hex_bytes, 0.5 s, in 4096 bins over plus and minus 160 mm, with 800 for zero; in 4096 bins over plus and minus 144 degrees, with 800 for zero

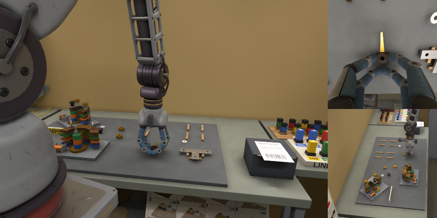R -33 359 671, 0 100 -1, 99 0 -15, 20, tips 18 -18 146, 18 19 146, -18 6 142, -18 -7 143. Base. Camera 388, 0 31 95, 100 -1 0

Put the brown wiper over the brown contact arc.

7A05F2506800800800F44800800800800800800800800800800800800800800800
